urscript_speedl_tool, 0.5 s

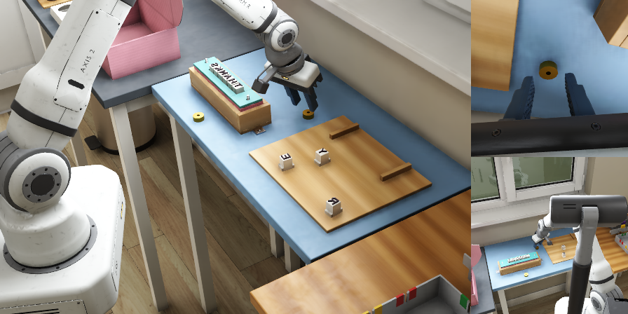R 76 834 1315, 24 93 27, -75 0 66, 36. Camera 877, -5 59 80, 100 9 0

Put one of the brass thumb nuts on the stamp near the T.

speedl(in_tool([-0.001, -0.001, 0.021, -0.04, 0.00, -0.10]), a=5)
rq_move(171)
